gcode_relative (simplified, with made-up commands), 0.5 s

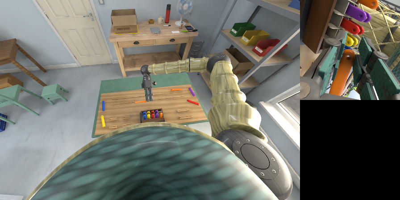R 555 -131 186, -81 10 -57, -58 -7 81, 21. Base. Head -15 57. Camera 118 -19 854, 53 -14 -83, -26 -97 0

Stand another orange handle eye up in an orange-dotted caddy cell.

G91 G1 X-17.6 Y-36.3 Z20.6 A-41.0 B11.8 C-24.6 S0.3
